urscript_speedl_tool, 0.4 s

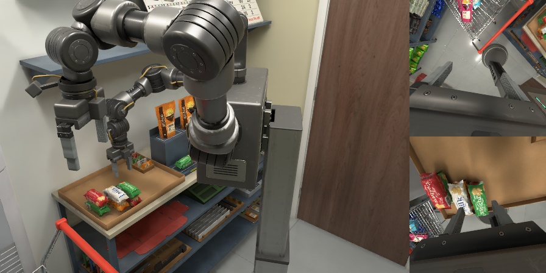R -354 807 1277, 0 100 0, 63 0 78, 62. L -240 348 633, 0 100 0, 21 0 98, 110. Base. Camera 1822, 0 45 89, 100 0 0

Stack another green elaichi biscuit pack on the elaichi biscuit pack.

speedl(in_tool([-0.032, 0.012, 0.043, 0.00, 0.00, 0.00]), a=5) # right
rq_move(112) # right
speedl(in_tool([0.000, 0.000, 0.000, 0.00, 0.00, 0.00]), a=5) # left
rq_move(0) # left
set_base([0.000, 0.000, 0.000])
